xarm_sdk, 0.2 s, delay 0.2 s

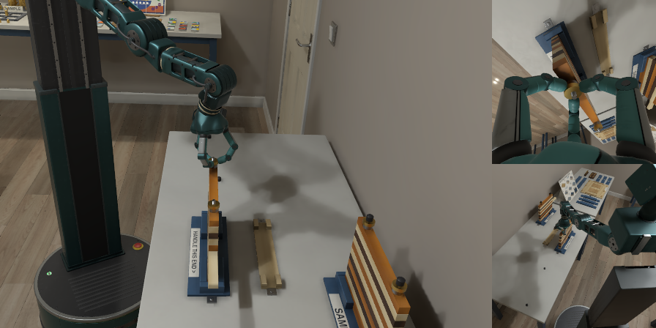R 607 200 224, 25 3 -97, 96 14 25, 22, tips 0 -21 135, 15 9 136, -17 10 136. Base. Camera 1570 -326 864, -73 47 -50, 52 85 6
arm.set_servo_cartesian([607.4, 200.3, 223.8, 165.6, 0.1, 98.5])
arm.set_gripper_position(128)
arm.move_thumb(0.0, -21.1, 135.4)
arm.move_index(15.1, 8.7, 135.6)
arm.move_middle(-17.0, 9.8, 136.0)
base.move(0.0, 0.0, 0.0)

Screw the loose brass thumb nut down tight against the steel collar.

arm.set_servo_cartesian([607.1, 196.1, 224.7, 165.6, 0.0, 46.7])
arm.set_gripper_position(45)
arm.move_thumb(0.0, -15.1, 132.1)
arm.move_index(6.9, 4.4, 130.3)
arm.move_middle(-7.1, 5.9, 129.1)
base.move(0.1, 0.0, 0.0)
